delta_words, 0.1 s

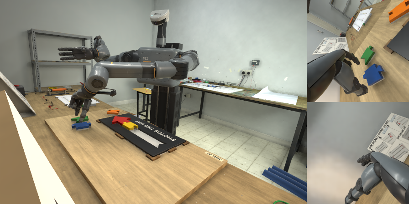R -414 -4 900, 3 2 -100, -99 14 -2, 96, tips 17 -13 122, 29 106 124, 6 107 125, -18 107 121. L -325 277 724, -29 94 -18, 67 6 -74, 45, tips 16 -4 123, 27 -87 125, 6 -43 74, -13 -41 66. Base. Camera 1209, 2 26 97, 100 -6 0

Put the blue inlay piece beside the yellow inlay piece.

R right 0 L down 1 near 1 tipaway 0 open 1t500500500i500500500m500500500r500500500 B500500500
